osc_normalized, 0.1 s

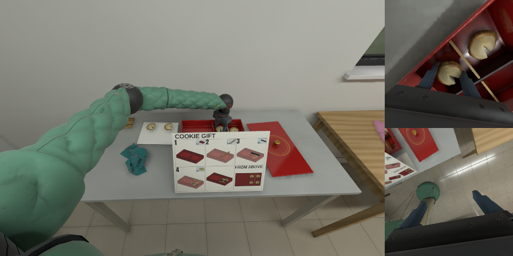R 414 -595 1386, 0 0 -100, 0 -100 0, 110. L 860 -61 834, 0 0 -100, -69 -73 0, 54. Base. Head 9 46. Camera 141 6 1567, 69 11 -72, 15 -99 0

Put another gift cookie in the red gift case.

[0.000, 0.000, 0.000, 0.000, 0.000, 0.000, -1.00, -0.002, -0.003, -0.014, 0.000, 0.000, 0.000, -0.17, 0.000, 0.000, 0.000, 0.000, 0.000]
